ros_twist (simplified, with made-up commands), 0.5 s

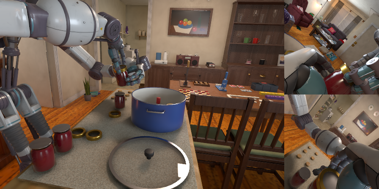R 598 0 295, 17 24 -96, -9 97 23, 63, tips 22 16 153, 34 100 155, 9 99 154. L 611 18 232, -68 -67 -30, -71 70 5, 88, tips 21 -4 153, 34 -112 155, 9 -112 154. Base. Camera 838 -847 442, -13 94 -32, 99 15 4

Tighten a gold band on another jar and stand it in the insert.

right_twist: {linear: {x: 0.001, y: -0.001, z: 0.000}, angular: {x: 0.00, y: 0.00, z: 0.00}}
right_gripper: {position: 0.048}
right_thumb: {thumb_x: 0.000, thumb_y: 0.000, thumb_z: 0.000}
right_index: {index_x: 0.000, index_y: 0.000, index_z: 0.000}
right_middle: {middle_x: 0.000, middle_y: 0.000, middle_z: 0.000}
left_twist: {linear: {x: 0.000, y: 0.000, z: 0.000}, angular: {x: 0.00, y: 0.00, z: 0.00}}
left_gripper: {position: 0.088}
left_thumb: {thumb_x: 0.000, thumb_y: 0.000, thumb_z: 0.000}
left_index: {index_x: 0.000, index_y: 0.000, index_z: 0.000}
left_middle: {middle_x: 0.000, middle_y: 0.000, middle_z: 0.000}
cmd_vel: {linear: {x: 0.000, y: 0.000}, angular: {z: 0.000}}
